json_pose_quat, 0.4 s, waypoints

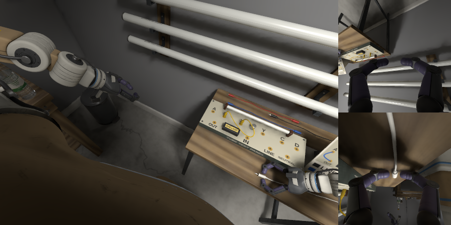R 377 -233 761, -6 62 -78, -99 -11 -1, 21, tips 0 -19 129, 0 19 130. L 343 352 988, 58 -27 -77, 42 91 0, 24, tips 0 21 130, 0 -20 131. Base. Head 31 56. Camera 77 37 1422, 48 28 -83, 51 -86 0
{"right": {"position": [0.377, -0.233, 0.761], "rotation": [0.222, -0.704, 0.628, 0.245], "gripper": 0.021, "thumb": [0.000, -0.019, 0.129], "index": [0.000, 0.019, 0.130]}, "left": {"position": [0.343, 0.352, 0.988], "rotation": [0.333, 0.203, 0.918, -0.073], "gripper": 0.024, "thumb": [0.000, 0.021, 0.130], "index": [0.000, -0.020, 0.131]}, "base": [0.000, 0.000, 0.000], "head": [0.534, 0.978]}

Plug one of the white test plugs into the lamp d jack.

{"right": {"position": [0.376, -0.233, 0.759], "rotation": [0.221, -0.704, 0.630, 0.245], "gripper": 0.009, "thumb": [0.000, -0.012, 0.130], "index": [0.000, 0.011, 0.130]}, "left": {"position": [0.343, 0.351, 0.988], "gripper": 0.025, "index": [0.000, -0.021, 0.131]}}
